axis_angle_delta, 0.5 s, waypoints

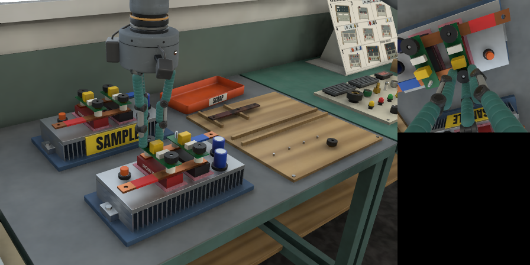R 443 -456 125, 1 1 -100, 90 43 1, 23. Camera 829 139 494, -58 -68 -45, -78 63 6

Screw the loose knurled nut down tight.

position: 0.0 0.0 0.1; rotation: -0.01 0.15 -0.99 0.2; gripper: 3.8
